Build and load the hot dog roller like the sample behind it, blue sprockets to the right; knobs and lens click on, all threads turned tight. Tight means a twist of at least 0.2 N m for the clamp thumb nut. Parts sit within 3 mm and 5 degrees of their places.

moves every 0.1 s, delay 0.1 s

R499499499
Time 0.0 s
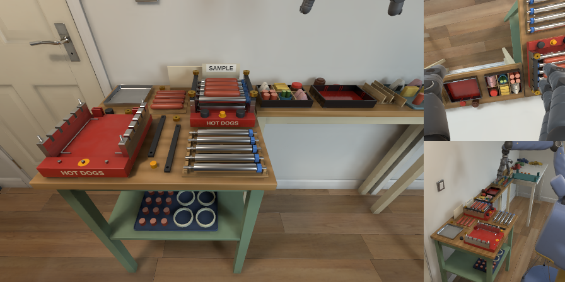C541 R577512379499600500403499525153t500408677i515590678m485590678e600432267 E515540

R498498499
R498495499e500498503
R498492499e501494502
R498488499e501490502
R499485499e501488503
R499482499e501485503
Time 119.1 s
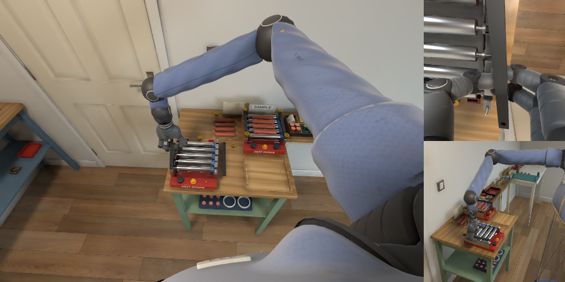C552 R454695394505600504400504506000t500494656i515505657m485505658e546561390 E481551

R499498499
R499497498
R500497498500500498500i500496499m500496498
R502497498500500497500
R502497499500500496500
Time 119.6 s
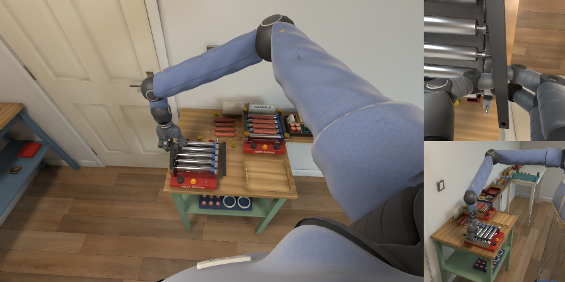C552 R454695394506600504400506506000t500494656i515505658m485505659e545561390 E481551

R503498499500500495500
R503498499500500494500e483496498
R503498498500500494500t500504498m500496498e482490498
R504498498500500494500e481487498
R503499498500500495500e484493499
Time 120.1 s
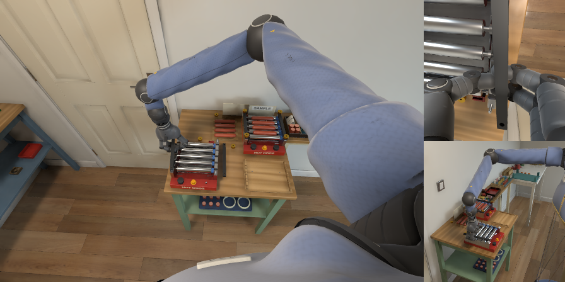C552 R456696394514599503401514506000t500494656i515505658m485505659e538560389 E481551

Ri500497499e491496499
R501499499
Rm500496498
Rt500504498
hold
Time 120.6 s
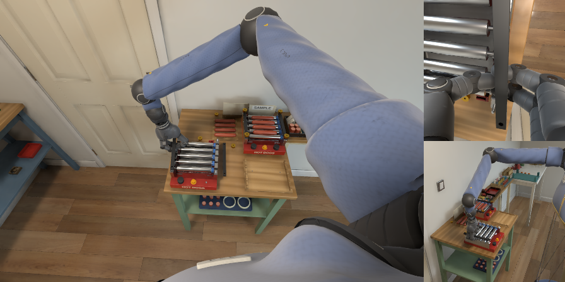C552 R457695394518598503402518506000t500494657i515505658m485505659e534557389 E481551

hold
R500499499500501500500m500497498
R501499498500502500500
R501499498500502500500
R501499498500502500500
R501499499500503500500
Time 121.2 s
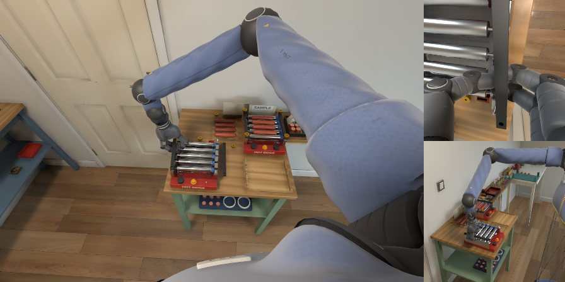C552 R458695394519598503402518507000t500494657i515505658m485505659e535557389 E481551

hold
R501499498500502500500
R501499498501502500500
R501499498501502500500
R501499499500502500500
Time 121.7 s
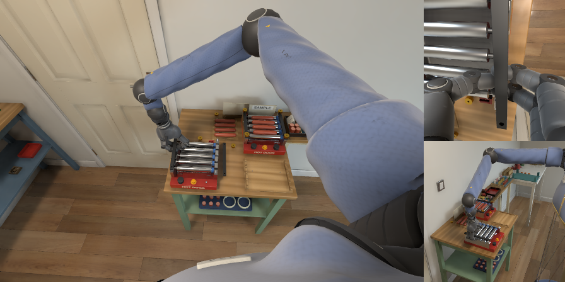C552 R458695393518598502402518511000t500494657i515505658m485505659e536557389 E481551

R500499499500503500500
R500499499
R500499498500502500500e496497500
R501499498500502499500e495492499
hold
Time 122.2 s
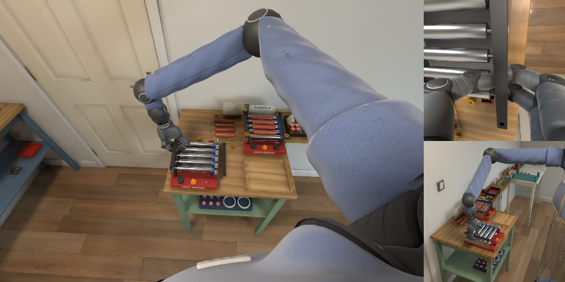C552 R459695393518598501403518516000t500494657i515504658m485505659e536557389 E481551

hold
R499499499500500500500i500497499
hold
hold
R500499498t500503498
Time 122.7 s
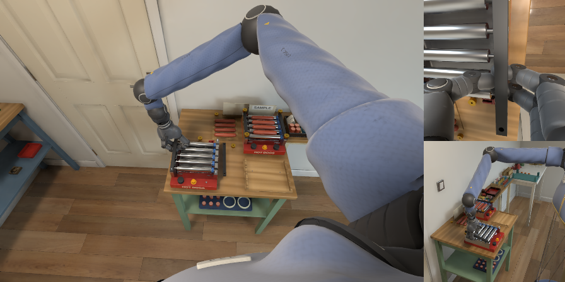C552 R459695393519598501403518517000t500493657i515504659m485505659e535555389 E481551

hold
Rt500501500i500499500m500499500
Rt500499501i500501501m500501501
Rt500499501i500502501
hold
hold
Rm500499500
Ri500500501
hold
hold
hold
Rm500500499
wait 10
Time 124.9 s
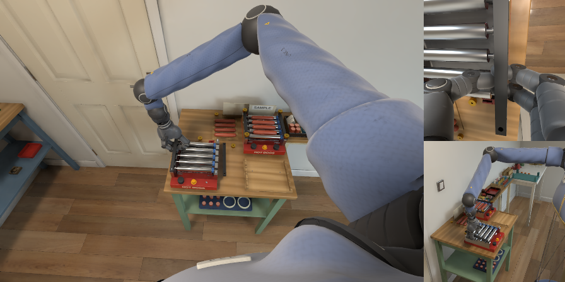C552 R459695393519598501403518516000t500492658i515504659m485506660e535555389 E481551

hold
hold
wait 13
R500499499
R503498500500499504500t500499500i500502501m500501500
R506496501500498507500t500495500i500507501m500505500
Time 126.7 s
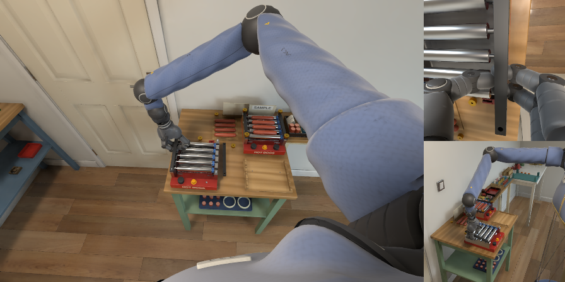C552 R459695393518598501403518516000t500492658i515505659m485506660e535555389 E481551

R507496502500498509500t500491501i500510501m500509501
R505497502500498509500t500491500i500510500m500510500
R503499502500497509500t500494501i500508500
R500499503500497509500i500506499
R499499503500498510500t500499500
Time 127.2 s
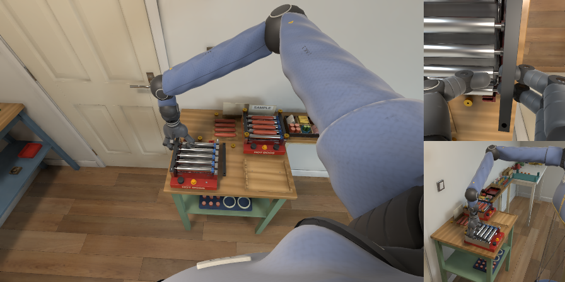C552 R461695395503600502401502512012t500482659i515517660m485516660e551555390 E481551

R498499503500498510500
R499499503500497509500
R499499503500498508500i500499500
R499499503500499506500
R499499502i500498500
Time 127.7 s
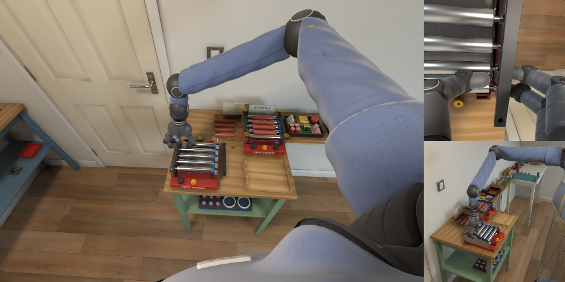C552 R460695397487599501401487508014t500482658i515519660m485517660e565558390 E481551

R499499502i500498500
R499499502e500500500
R499499502t500501500m500499500e499499500
R499498502t500503498i500498499m500498499e500499500
R500499503t500505497i500497498m500496498
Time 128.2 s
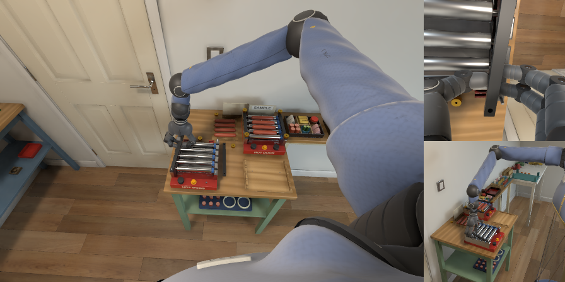C552 R460695399486599501401486508013t500482658i515518660m485517660e567559389 E481551

R500499503t500504498m500497499
R499498503i500498499
R499498502t500500501
Rt500499501i500500501m500501501
Rt500498501
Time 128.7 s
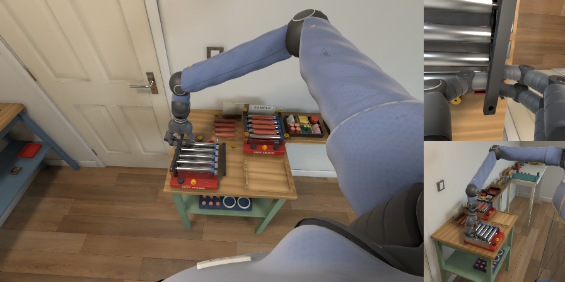C552 R460695401486599501401486508006t500486657i515515658m485514658e567558389 E481551

Rm500502501
Rt500497501i500501501m500503501
R499499499
R498499498
R497499497
R497498497500500499500
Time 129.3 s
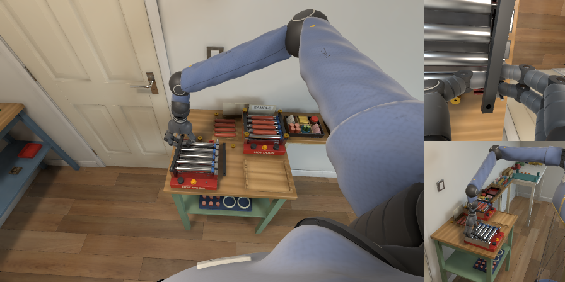C552 R460695401486599501401486508012t500482658i515516660m485517660e566558389 E481551

R496498497
R495498497500500499500
R495499497500500499500
R495499497500500499500
R495499496500500499500
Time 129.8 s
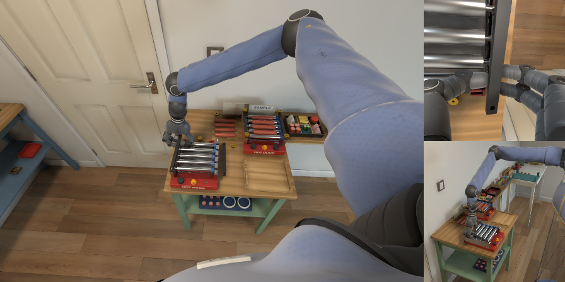C552 R458695400487599501401487508012t500482658i515516660m485517660e564558390 E481551

R495498496500500499500
R496498497500500499500
R496498498
R497499498500500499500
hold
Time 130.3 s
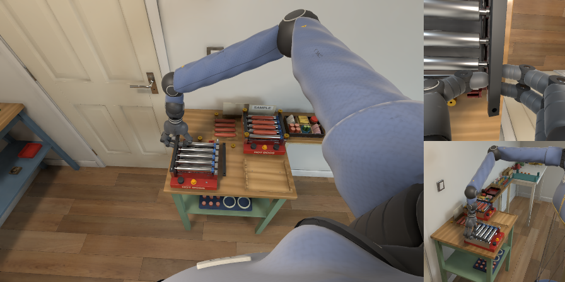C552 R456695399489599501401489508013t500482658i515517660m485517660e561558390 E481551

R499499498
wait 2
R500498498t500500501
hold
R501499498
R501499499
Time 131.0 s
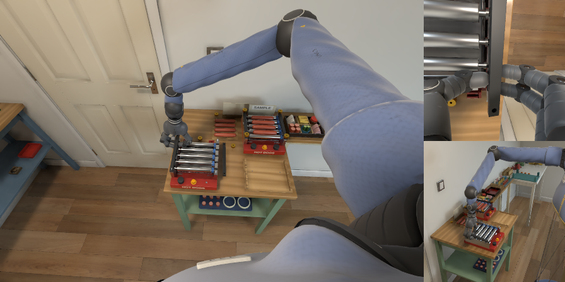C552 R456695399489599501401489508013t500482659i515517660m485517660e560558390 E481551

Rt500500499
hold
R499499498
R499500498
R499501499
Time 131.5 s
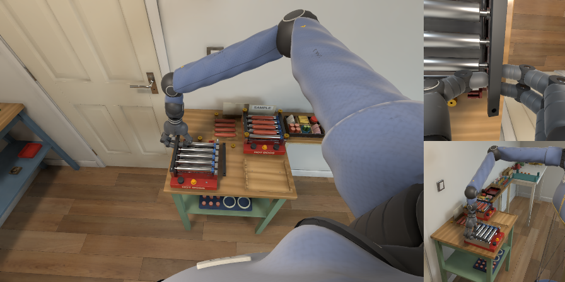C552 R456695399489599501401489508013t500481659i515517660m485517660e560558390 E481551

Rt500501500
hold
R500499498
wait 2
Rt500499499i500502500m500502500
Rt500495499i500506500m500505500
Rt500494499
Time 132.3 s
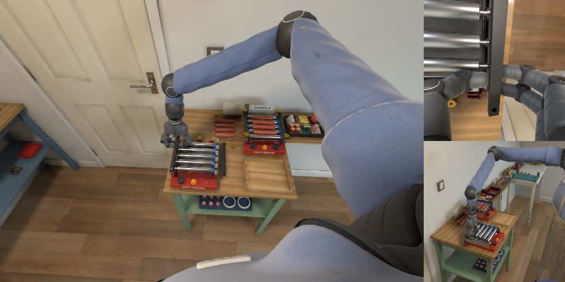C552 R456696399489599501401489508014t500481658i515518660m485518660e560559390 E481551

Rt500496500i500503500
hold
hold
R502489499500498500500t500498501i500502500m500503500
R506480500500495500500e505485501
R519476503500484499500m500502500
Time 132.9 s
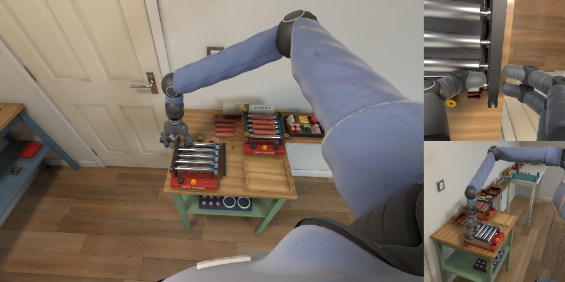C552 R457694399489599500401489507024t500476658i515522660m485522660e561558390 E481551

R533478506500473498500t500499500
R543480509500465498500e528473497
R548485509500461498500e528471496
R549487509501458498500
R549490509501457498500
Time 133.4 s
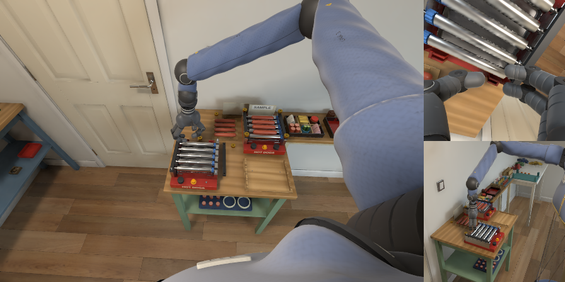C552 R474684402492600497410492458027t500475659i515524660m485524660e573543389 E481551

R550493509501457497500e525478493
R551496509502457498500e522480493
R552500509502457498500e525482492
R551503509502457498500e524485492
R550511508502458499500e521495493
